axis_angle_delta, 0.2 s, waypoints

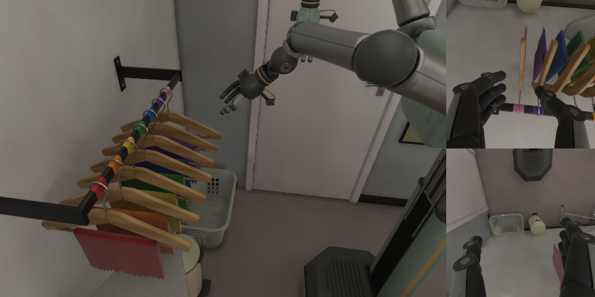R 475 -205 1390, 0 0 -100, 0 100 0, 126, tips 0 -75 145, 23 74 147, 0 74 147, -23 74 147. L 714 42 1278, 71 -5 -71, 3 100 -4, 48, tips 0 33 145, 23 -32 146, 0 -32 147, -23 -33 147. Base. Camera 591 865 1729, 13 -79 -60, -99 -16 0

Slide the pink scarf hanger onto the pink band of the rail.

right position: 0.0 0.0 0.0
left position: -4.3 0.0 0.4; rotation: 0.24 0.93 0.27 0.4; gripper: 5.9; thumb: 0.0 0.7 0.0; index: 0.0 -0.4 0.0; middle: 0.0 -0.5 0.0; ring: 0.0 -0.6 0.0
base: 0.0 0.0 0.0
